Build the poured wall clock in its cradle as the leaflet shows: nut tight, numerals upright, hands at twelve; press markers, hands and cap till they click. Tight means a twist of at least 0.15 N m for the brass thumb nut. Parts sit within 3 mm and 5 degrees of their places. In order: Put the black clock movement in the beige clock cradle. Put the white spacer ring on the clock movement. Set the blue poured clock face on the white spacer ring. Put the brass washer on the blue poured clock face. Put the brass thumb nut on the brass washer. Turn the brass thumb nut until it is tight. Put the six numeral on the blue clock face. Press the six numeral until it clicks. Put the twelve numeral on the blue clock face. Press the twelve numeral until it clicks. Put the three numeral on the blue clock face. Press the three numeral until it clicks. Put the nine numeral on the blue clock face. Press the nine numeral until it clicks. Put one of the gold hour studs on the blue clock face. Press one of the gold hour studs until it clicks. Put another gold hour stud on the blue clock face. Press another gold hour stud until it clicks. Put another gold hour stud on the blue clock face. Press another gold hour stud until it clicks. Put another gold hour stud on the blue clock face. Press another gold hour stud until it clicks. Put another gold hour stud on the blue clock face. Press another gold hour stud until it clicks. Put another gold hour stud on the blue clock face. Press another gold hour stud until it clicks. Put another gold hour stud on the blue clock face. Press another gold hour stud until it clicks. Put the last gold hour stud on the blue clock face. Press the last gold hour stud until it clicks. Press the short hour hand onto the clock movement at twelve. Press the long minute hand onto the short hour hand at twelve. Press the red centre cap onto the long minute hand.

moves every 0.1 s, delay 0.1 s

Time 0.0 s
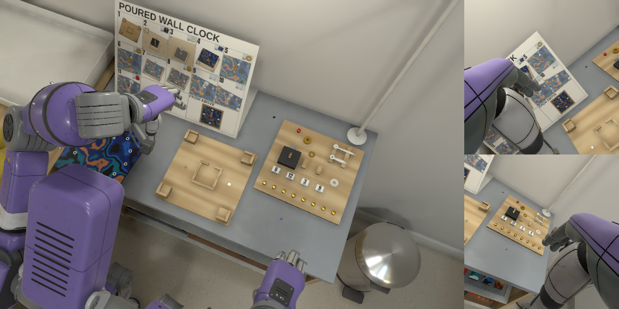C567 R518684262500600500551500586096t515488623i521606624m504606625r487607622e509684184 L465679342500600500449500414096t515512623i521394624m504394625r487393622e395677339

hold
R500498500 L500498500
R500495499e501496500 L500494499e500495499
R499490499e501491499 L499489499e499490498
R499486499e500485498 L499485499e499486497
R499482499e499481498 L500482499e500483497
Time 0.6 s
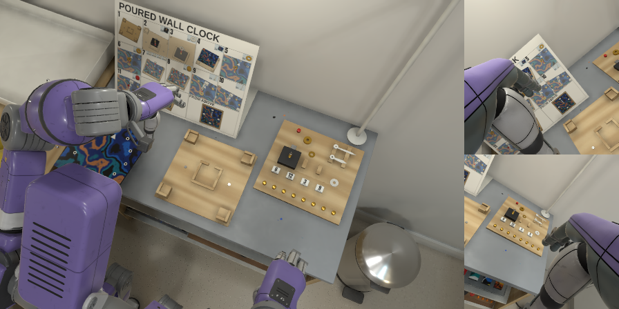C567 R518680261500600500551500586096t515488623i521606624m504606625r487607622e509681184 L464675342500600500449500414096t515512623i521394624m504394625r487393622e395674338

R500477499e498477498 L500478499e500480495
R500474500501500500500e497474499 L500474500e501479494
R500475500e497475498 L500475500501500500500e501479495
R500478500e498476498 L500478500e500480496
R500479500e498477498 L500479500e500481497
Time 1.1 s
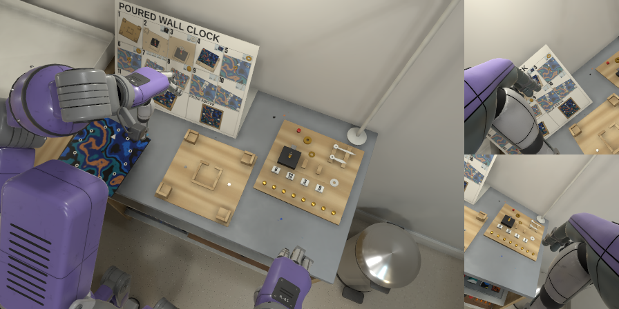C567 R518667261500600501551499586096t515488623i521606624m504606625r487607622e508669183 L464662342500600501449501414096t515512623i521394624m504394625r487393622e396663335

R500479500e498477498 L500479500e500481497
R500480500e498478498 L500480500e500481497
R500478500e498477499 L500478500e500480496
R500478500e497477499 L500478500e501481496
R500480501e498478499 L500480500e500482497
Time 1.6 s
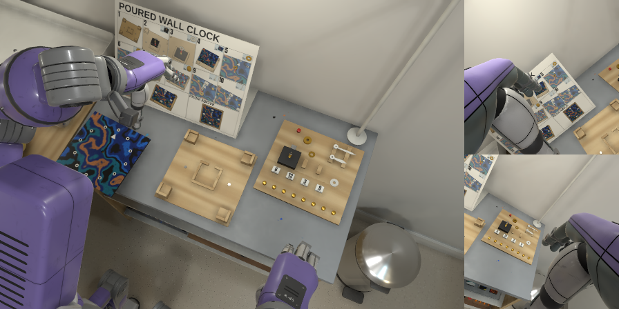C567 R518656261500600501551499586096t515488623i521606624m504606625r487607622e507656182 L464650342500600501449501414096t515512623i521394624m504394625r487393622e396652333

R500479501e498477499 L500479500e500481497
R500478500e498477499 L500478501e500480496
R500479500e498478499 L500479500e500481497
R500480500e498478499 L501480500e500481497
R501480500e498478499 L501479500e500481497
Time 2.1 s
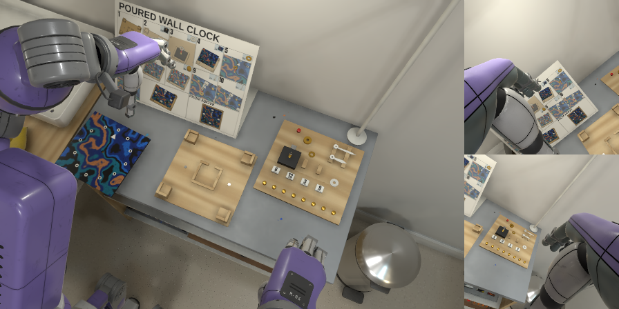C567 R518644261500600501551499586096t515488623i521606624m504606625r487607622e505643181 L464639342500600501449501414096t515512623i521394624m504394625r487393622e396642331

R500477500e497476499 L500477500e501479496
R500478500e498477499 L500478500e500480497
R500478500e498477499 L500478500e500480497
R500478500e498477499 L500477500e501480496
R500478500e498477499 L500478500e500481497
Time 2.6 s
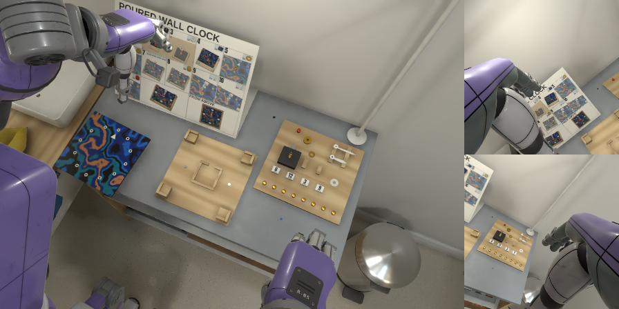C567 R518632261500600501551499586096t515488623i521606624m504606625r487607622e504631181 L464627342500600501449501414096t515512623i521394624m504394625r487393622e397630329

R500479500e498477498 L500479500e500481497
R500480500e498477498 L500481501e500482498
R500482501e499477497 L500482501e499482498
R501487501e500481497 L501488501e499486500
R501492501e500487498 L501492501e500491500
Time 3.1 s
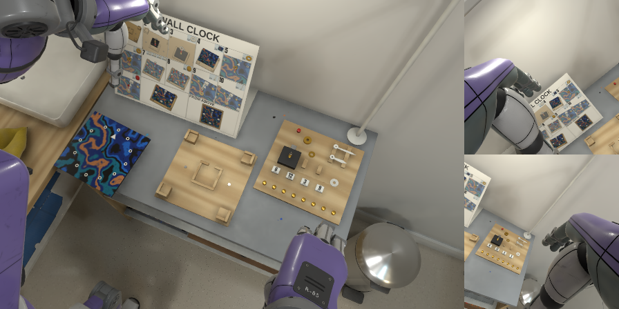C567 R518621261500600501551500586096t515488623i521606624m504606625r487607622e503618180 L464616342500600501449501414096t515512623i521394624m504394625r487393622e397620327

R501497501499500500500e501495501 L501498501499500500500
Re501499502
R500499500 L500499500
hold
hold
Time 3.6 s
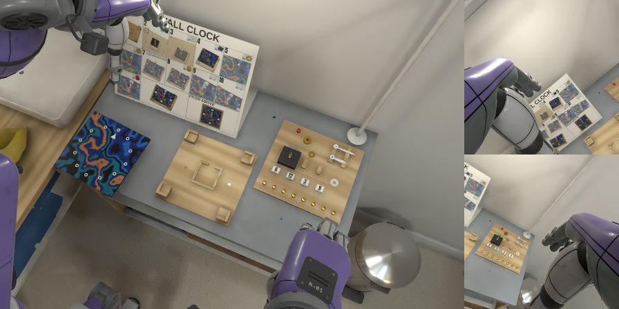C567 R518620262500600500551500586096t515488623i521606624m504606625r487607622e504615180 L465616342500600500449500414096t515512623i521394624m504394625r487393622e397618327

hold
B502497504
B505491512
B509484522
B514477531
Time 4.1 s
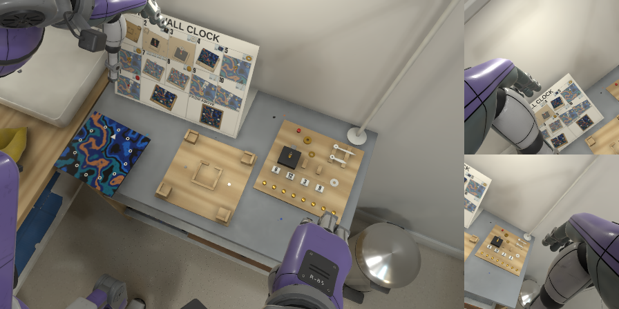C567 R519620264500600500549500587096t515488623i521606624m504606625r487607622e506615181 L464615344500600500451500413096t515512623i521394624m504394625r487393622e398618327

B517472538
B519469542
B519469542
B519470541
B516474536
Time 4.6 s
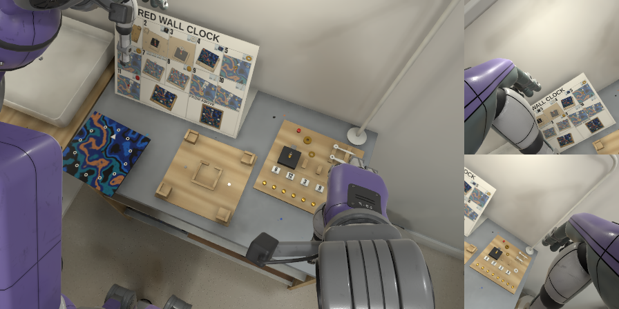C567 R532620282500600500536500593096t515488623i521606624m504606625r487607622e529615197 L466615353500600500464500407096t515512623i521394624m504394625r487393622e401618326

B513479529
B508487519
B503494509
hold
hold
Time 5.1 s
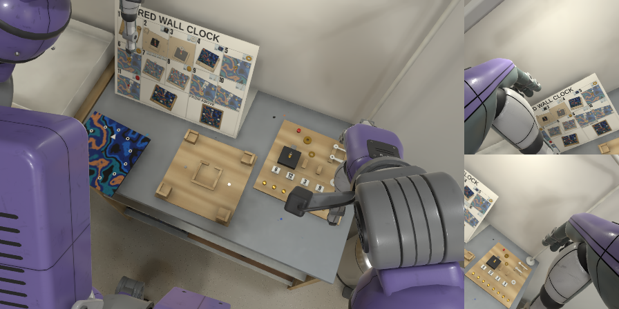C567 R537620293500600500528500596096t515488623i521606624m504606625r487607622e543615209 L465615358500600500471500404096t515512623i521394624m504394625r487393622e403618326

L500500500
hold
hold
hold
hold
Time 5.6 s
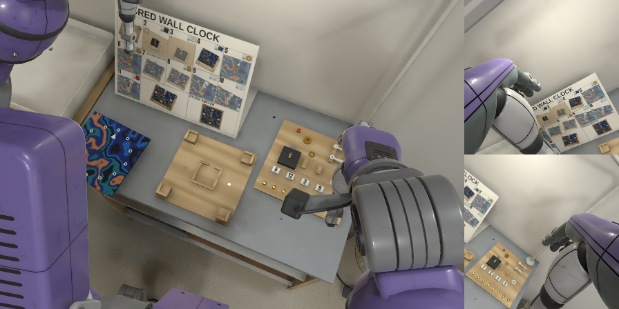C567 R537620292500600500529500596096t515488623i521606624m504606625r487607622e543615209 L465615357500600500471500404096t515512623i521394624m504394625r487393622e403618326

R500500500
R499502502500500502500
R495504504501499505500
R491507507502497508500
R487509510503496513500e506508501 L500500500
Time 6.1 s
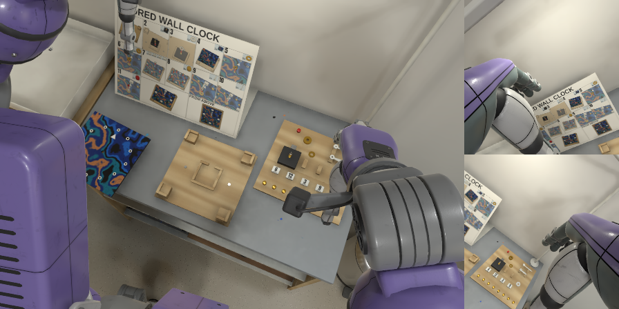C567 R535621293495600501528501596096t515488623i521606624m504606625r487607622e543615209 L465615357500600500471500404096t515512623i521394624m504394625r487393622e403618326

R482511513504496518500e507510501
R477511515505496522500e510514502
R473510516505496527500e512518504
R471507516505496532500e512521504
R469503515504497537500e513525504
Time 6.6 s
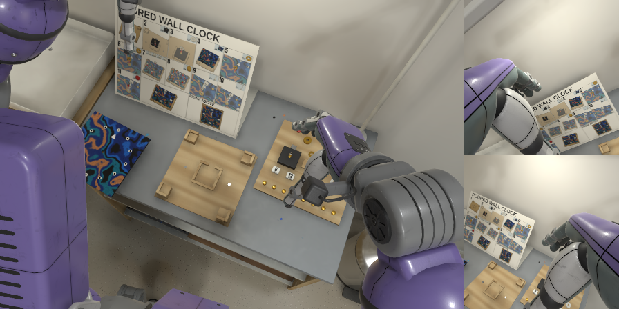C567 R521626301456590507519502598096t515488623i521606624m504606625r487607622e548622211 L465615357500600500471500404096t515512623i521394624m504394625r487393622e403618326

R469497515503499542500e514528505
R471491515501500548500e514530505
R479485515499501552500e514535506
R489480517495503557500e513538507
R501479519491505561500e511541507
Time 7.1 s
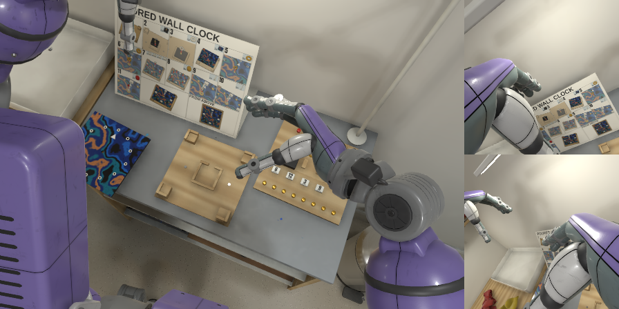C567 R505620309404526508512514598096t515488623i521606624m504606625r487607622e555636214 L465615357500600500471500404096t515512623i521394624m504394625r487393622e403618326

R515481522486506563500e509542507
R528480524483507564500
R536473522481508563500
R537466516482507559500
R536464508484505555500e501512503 Le500500500
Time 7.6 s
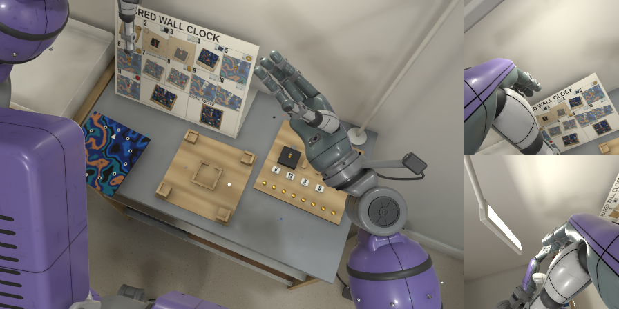C567 R518603321437427528488544589096t515488623i521606624m504606625r487607622e559655217 L465615358500600500471500404096t515512623i521394624m504394625r487393622e403618326

R537471504485502555500
R536480500488499556500
R534490499489497557500e501509508
R531499497491495558500e501508507
R526506495493495556500e501506507
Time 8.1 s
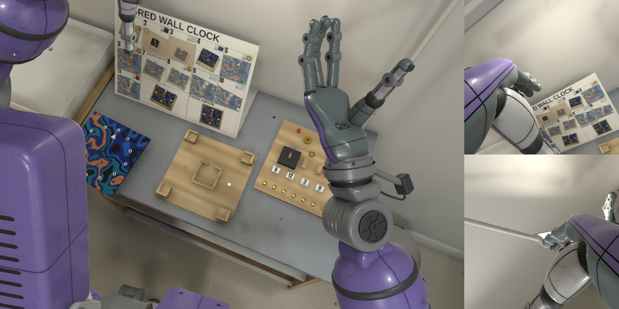C567 R541591324526417550444530578096t515488623i521606624m504606625r487607622e559661219 L465615357500600500471500404096t515512623i521394624m504394625r487393622e403618326

R521513493494495557500e501506509
R514520493495495556500e501504509
R510527494496496554500e501505510
R509532496496498551500e501505510
R508538498495500549500e501504508
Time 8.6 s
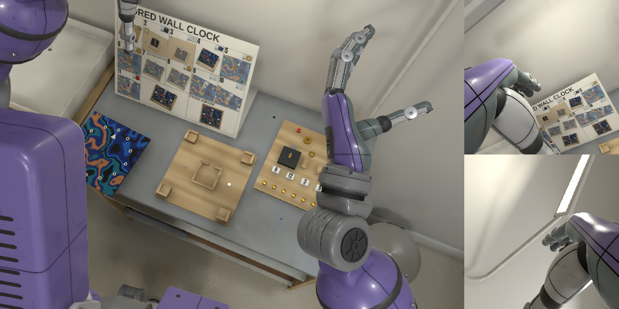C567 R552604321577481560437470572096t515488623i521606624m504606625r487607622e560664224 L465615357500600500471500404096t515512623i521394624m504394625r487393622e403618326

R506541499495502548500e501503508
R504542499495504545500e500502509
R500547500493506543500e501503507
R497556503490507541500e500504507
R493568506486507540500e500510507
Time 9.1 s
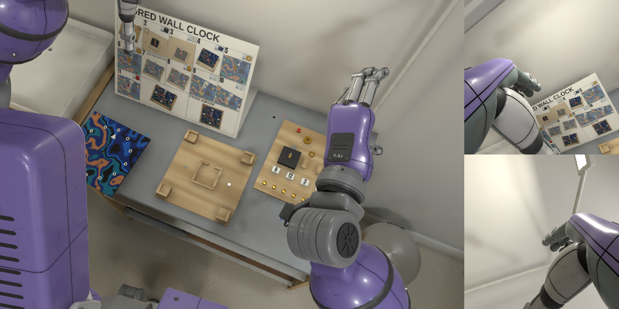C567 R553630320566553553483442579096t515488623i521606624m504606625r487607622e560666229 L465615357500600500471500404096t515512623i521394624m504394625r487393622e403618326

R489575506483507537500e499511507
R486578502481507534500e498512505
R485570497481508530500e498512504
R484561493482508525500e498512504
R485549491484508520500e499510503
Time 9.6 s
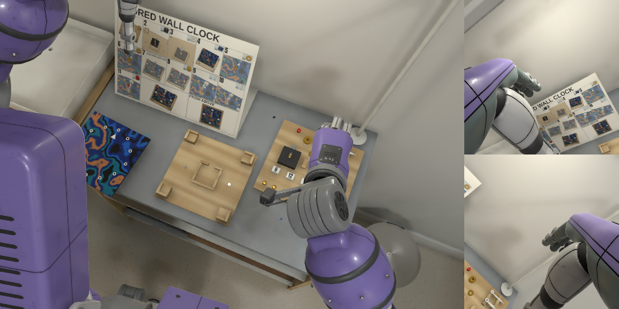C567 R545671320523595522525472593096t515488623i521606624m504606625r487607622e559672231 L465615357500600500471500404096t515512623i521394624m504394625r487393622e403618326

R488539490487507516500
R490528491490506512500
R493519493493504508500
R496512496495502505500
R499505499
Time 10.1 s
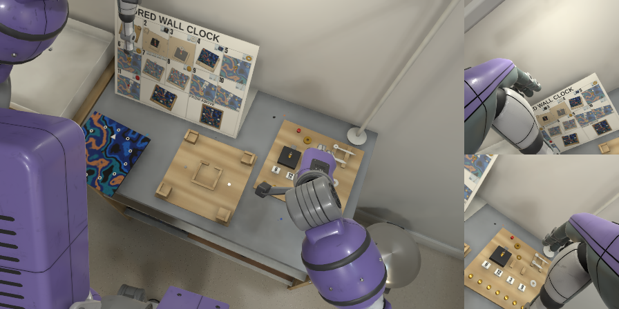C567 R538688315501600501538499592096t515488623i521606624m504606625r487607622e559676232 L465615357500600500471500404096t515512623i521394624m504394625r487393622e403618326

R499501500
hold
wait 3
Ri501500500m501500500r500484501
Ri502500500r500456492
Ri502500500m502500500r502438465
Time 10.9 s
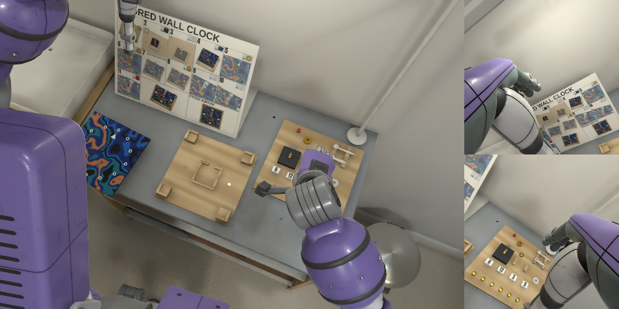C567 R538689314500600500539500592096t515488623i521606624m504606625r488603622e558676232 L465615357500600500471500404096t515512623i521394624m504394625r487393622e403618326

Rr503453448
Rr502479458
hold
Rr500499493
R500501501t500501500i501495501m500498500r500500496 L499501500t500499500i500501500m500502500r500502500
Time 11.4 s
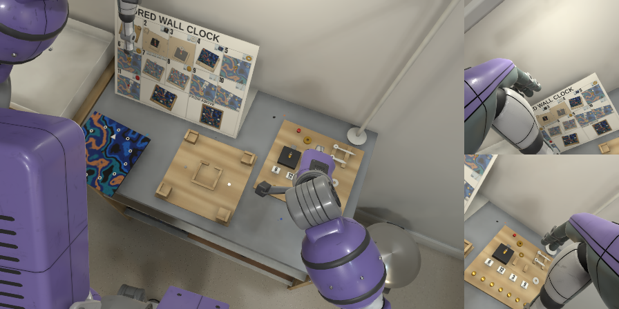C567 R538689314500600500539500592096t515488623i523606624m506606625r490540570e558676232 L465615357500600500471500404096t515512623i521394624m504394625r487393622e403618326

R502514512500501500500t500507501i501490501m500493500 L489514502500500499500t500496501i500505501m500505500r500505500e480507508
R504530526t500511501i500486501m500488500 L477531504499501498500i500505501m500505500r500505500e458515514
R504539535t500513501i500495500m500488500 L469541506498502498500t500496501m500501500r500505500e445517512
R504541537t500505500i500496500m500495500 L468542506498502498500t500492502i500504501m500500501e443515505
R505540536500501499500t500505500i500498500m500495500 L469541504498502497500t500498500i500501500m500501500r500501500e448520503
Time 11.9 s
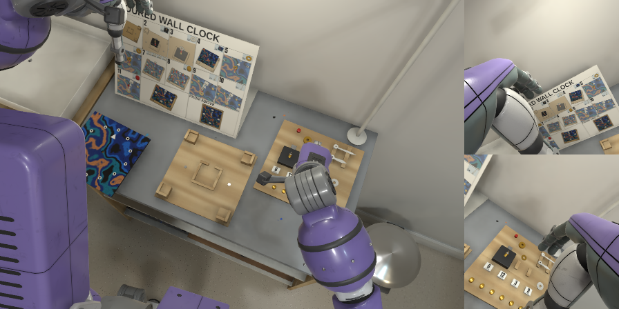C567 R539700324499600500539501592080t515499624i524593626m506595625r490540567e556683238 L457626359502600499470500405094t515508624i521399625m504398625r488399622e388623330

R505540535t500506500i500495500r500500499 L469541504498502497500t500496501i500502501e454528503
R505541536501501499500t500502500i500499500m500499500 L469542505498501497500t500492501i500504501m500503500e457531501
R505541536m500499500 L469542506498501498500t500501500i500500499
R505540534i500501500 L469541505498502498500i500499499m500501500
R504540530 L469541505499502498500i500497499
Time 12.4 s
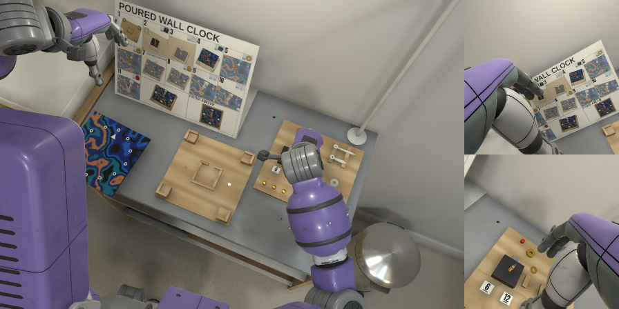C567 R542722343500600499540501591072t515504624i524590626m506591625r490540566e549695251 L440649361507600497467499405083t515500626i521404626m504400626r488400622e363637331

R503539524 L468542505499501497500
R502536516 L468542505498501497500
R502533509 L468542505498502498500
R502529504501501500500 L468542505499502498500
R500518501 L470540505499501497500
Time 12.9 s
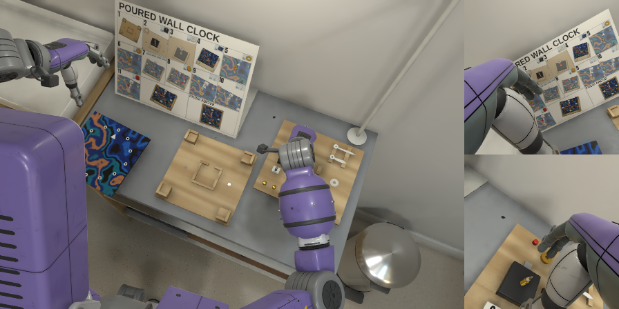C567 R544742354500600499540501591072t515503624i524590626m506590625r490540566e542703258 L423672364512599494464499407089t515505625i521401625m504401625r488400622e342653322

L469542505498501497500
L469541505499502498500
L469541505499502498500
L469541505499501497500
L469542505499501497500
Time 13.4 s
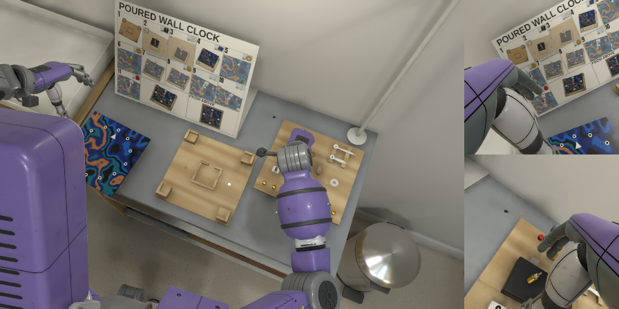C567 R544746355500600500541500591072t515503624i524590626m506590625r490540566e540704257 L407694367516598492461498408089t515505625i521401625m504401625r488400622e327661308

L468542505499501498500
L468542505499501498500
L469542505499501498500
L470541504499501498500
L473541504499501498500
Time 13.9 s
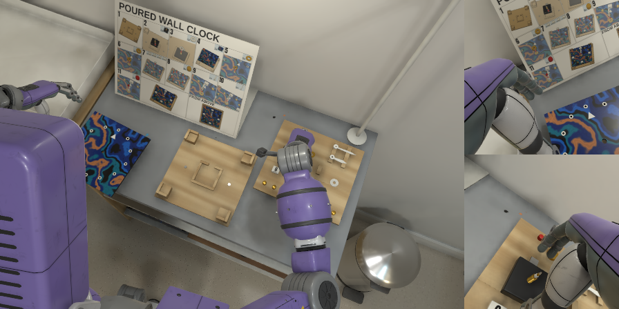C567 R544746355500600500541500591072t515503624i524590626m506590625r490540566e540704257 L390717369520597489459498409089t515505625i521401625m504401625r488400622e320663297

L479540503499501498500
L487539502
L494535501
L497523500500500500500
L499509500
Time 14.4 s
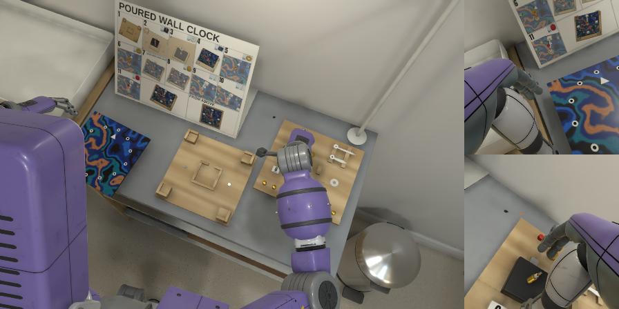C567 R544746355500600500541500591072t515503624i524590626m506590625r490540566e540704257 L380738371523597487457498410089t515505625i521401625m504401625r488400622e321666296

hold
hold
R500509500
R500517500
R499516500
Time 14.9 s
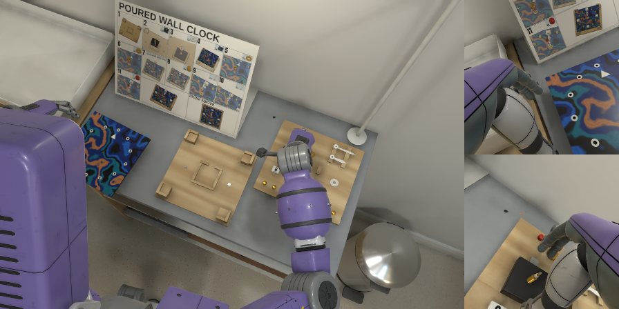C567 R544747355500600500541500591072t515503624i524590626m506590625r490540566e540705257 L380741371523597487457498410089t515505625i521401625m504401625r488400622e321667297

R499510500
hold
R500501500
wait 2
Rt500506500i500495500m500494500
Rt500512500i500490500m500489500
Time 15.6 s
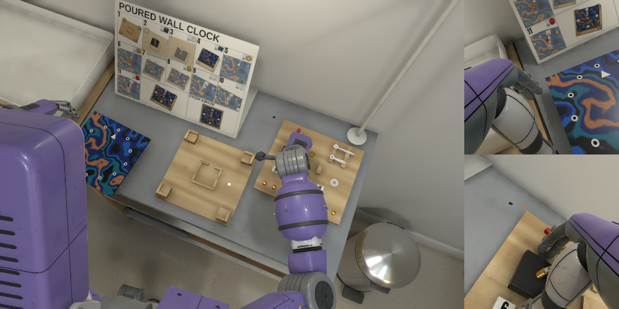C567 R543752355500600500541500591072t515503624i524590626m506590625r490540566e539706257 L380740371523597487457498410089t515505625i521401625m504401625r488400622e321667297

Rt500512500i500489500m500488500
Rt500502500i500499500m500499500
Rt500506500i500499500m500499500r500501499
Rt501512499i499496500m500496499r500500497
Rt501516498i499493499m500493498
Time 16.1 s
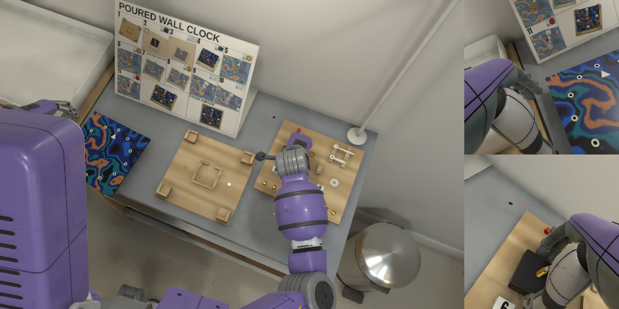C567 R543752355500600500541500591054t515513625i524582626m506582625r490540565e539706257 L380740371523597487457498410089t515505625i521401625m504401625r488400622e321667297

Rr500500497
R500498500t500517497i500490499m500489498r500500497
R500494500
R500489501r500501497
R500486501r500501497
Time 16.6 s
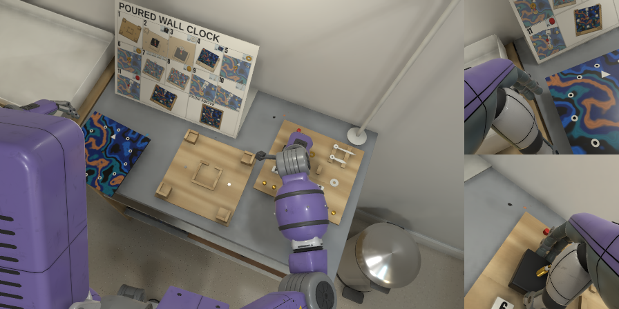C567 R543751355500600500541500591051t515514624i524580625m506580625r490540560e539706257 L380740371523597487457498410089t515505625i521401625m504401625r488400622e321667297

R494482499
R481477496i499492499m500491498r500501498
R467479493
R456489490499499500500e497505501
R451499489t501518497r500501499e493509502
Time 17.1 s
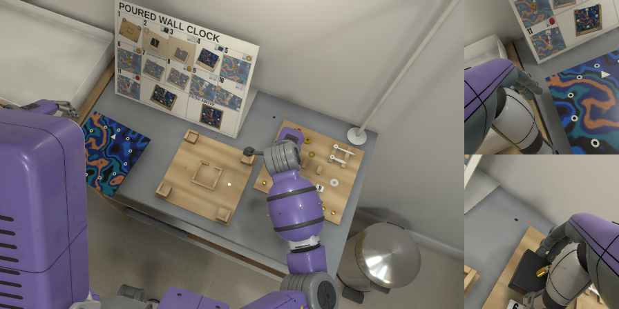C567 R533741353500600501541499591051t515514624i524580625m506580625r490542557e540705257 L380740371523597487457498410089t515505625i521401625m504401625r488400622e321667297

R448501489
R448500489
R449500489500499500500
R449500489
R450500489
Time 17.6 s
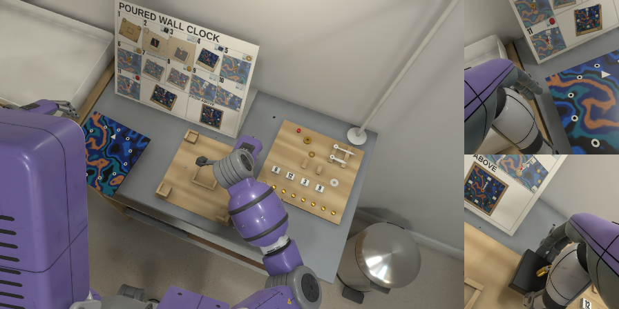C567 R505741346501600500540500592051t515514624i524580625m506580625r490543556e533712260 L380740371523597487457498410089t515505625i521401625m504401625r488400622e321667297

R451504490
R457509491e480511508
R468516493
R483522496499499500500
R493521498
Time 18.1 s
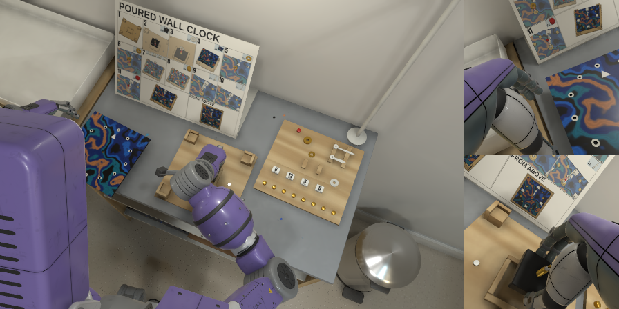C567 R484746342501600500540500592051t515514624i524580625m506580625r490543556e522718264 L380740371523597487457498410089t515505625i521401625m504401625r488400622e321667297

hold
R500502500
R500500500
Rt502518497
R500500499502500501500
R500500498506500502500
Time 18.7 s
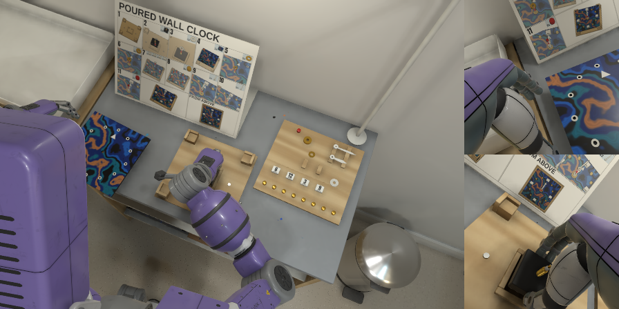C567 R483750342500600500539500592051t515514624i524580625m506580625r490543556e520720263 L380740371523597487457498410089t515505625i521401625m504401625r488400622e321667297

R500502498507500503500
R500503498506500502500
R500503499
R500502500
R501501499
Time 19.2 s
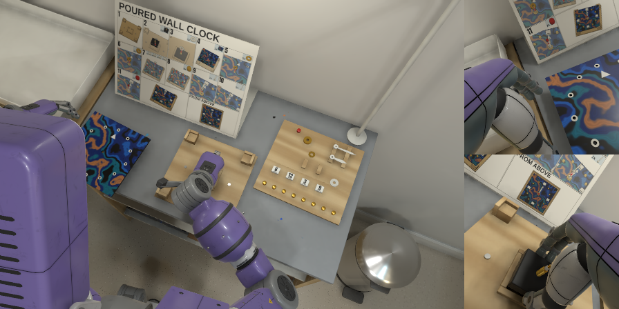C567 R483751341497600509539493592051t516514624i524580625m506580625r490543556e522721257 L380740371523597487457498410089t515505625i521401625m504401625r488400622e321667297

R501501497
R501500497500501499500
R499500499499501497500
R498501501497500496500
R498502501497500497500
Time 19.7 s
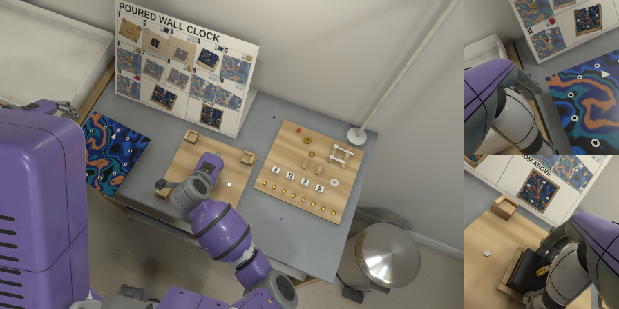C567 R483751340500600508539493592051t516515624i524581625m507581625r490543556e522722257 L380740371523597487457498410089t515505625i521401625m504401625r488400622e321667297

R499502501497500499500
R500502502496500501500
R501503502496500502500
R501503501
R501503501
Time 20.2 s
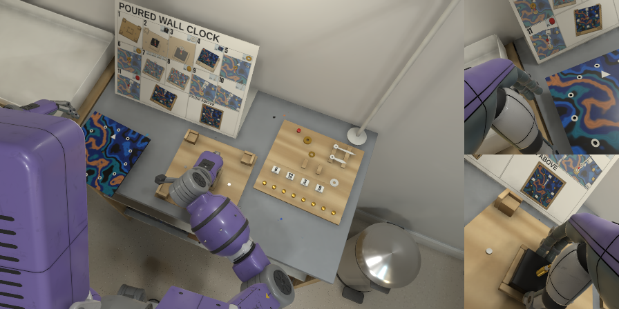C567 R483753341500600501539499592051t516514624i524580625m507580625r490543556e520721260 L380740371523597487457498410089t515505625i521401625m504401625r488400622e321667297

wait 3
R500502500t500509500i500496500m500496500
Rt500501500i500501500m500500501
R500501500t500499500m500501500
R500500500t500499500i500502500m500502500
Rt500499500i500502500m500503500
R500498500t500498500i500503500m500503500
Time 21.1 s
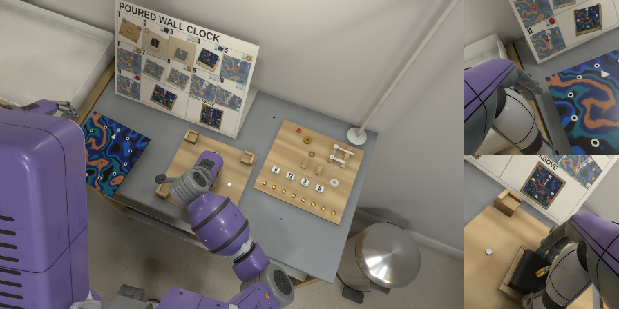C567 R483753341500600501539499592055t516512624i524581625m506581625r490543556e520721260 L380740371523597487457498410089t515505625i521401625m504401625r488400622e321667297

R500494500t500491500i500508500m500510500r500499504
R500489500t500492500m500508500r500498506
R500484500r500498507e503494508
R500479500r500499505
R500475500r500499504
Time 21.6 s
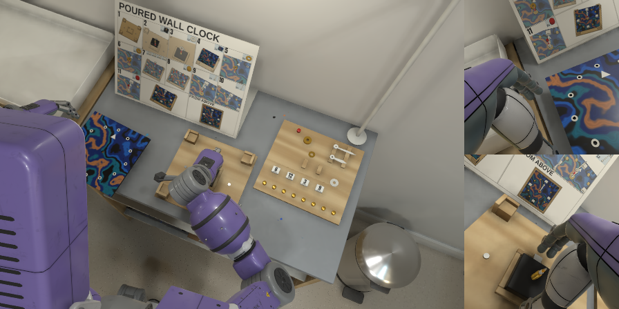C567 R483748341500600501539499592071t515504624i524589625m507590625r490541562e521720262 L380740371523597487457498410089t515505625i521401625m504401625r488400622e321667297

R500477500
R500485501
hold
R500500500
hold
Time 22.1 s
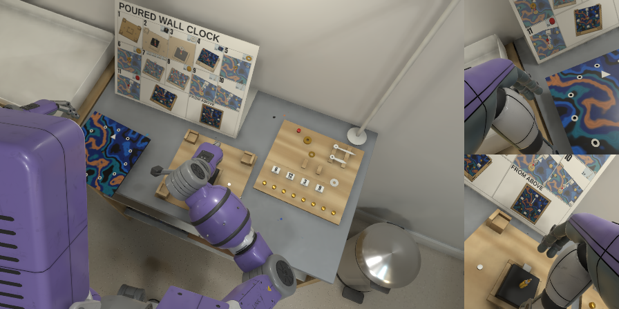C567 R483739341500600501539499592072t515503624i524590625m507591625r490540566e521718266 L380740371523597487457498410089t515505625i521401625m504401625r488400622e321667297

hold
Rt500499500i499503500m499494499
Rt499494501i496508501m498475491
Rt500489500i494512500m499460473
Rt500487498i493512498m500463457
Rm503479465
hold
